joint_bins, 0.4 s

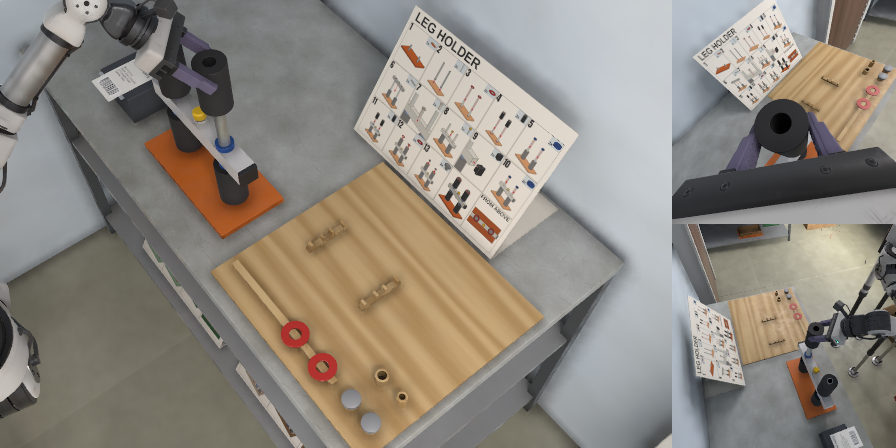R joints -75 82 52 89 75 86 29, 771 224 1142, 53 -52 -67, -70 -72 0, 57. Torso joints 629. Camera 324 -583 2039, 37 41 -83, 74 -67 0

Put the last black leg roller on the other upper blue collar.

124 116 135 135 133 123 131 111 128
